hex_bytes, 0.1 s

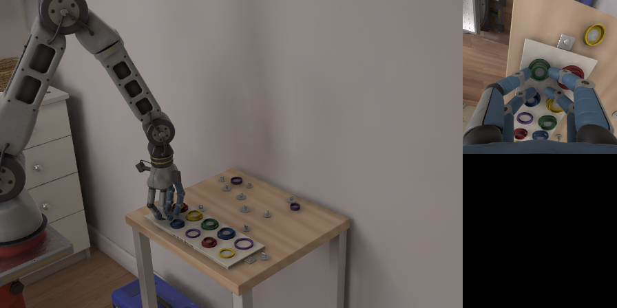R -213 805 1414, 1 100 1, 51 -1 86, 24, tips 18 -20 147, 18 20 147, -18 14 145, -18 -14 145. Base. Camera 1634, -2 41 91, 100 5 0

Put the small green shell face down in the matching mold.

800800800800800800CB380080080080080080080080C8058007EB7FF800800800
